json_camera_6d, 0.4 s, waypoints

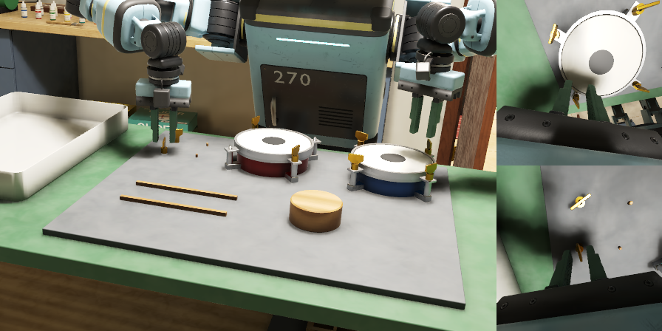R -183 -64 1316, -5 93 37, 100 5 1, 25. L 346 -72 1202, -5 93 38, -74 -28 60, 25. Base. Camera 489, 5 -93 -37
{"right": {"position": [-0.183, -0.064, 1.316], "rotation": [0.007, -0.375, 0.927, 0.999, 0.048, 0.012], "gripper": 0.025}, "left": {"position": [0.346, -0.072, 1.202], "rotation": [-0.666, 0.252, -0.702, -0.744, -0.284, 0.605], "gripper": 0.025}, "base": [0.000, 0.000, 0.000]}

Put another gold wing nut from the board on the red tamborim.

{"right": {"position": [-0.183, -0.054, 1.320], "rotation": [-0.006, -0.375, 0.927, 0.999, 0.045, 0.025], "gripper": 0.025}, "left": {"position": [0.346, -0.072, 1.202], "rotation": [-0.667, 0.252, -0.701, -0.743, -0.284, 0.606], "gripper": 0.025}, "base": [0.000, 0.000, 0.000]}
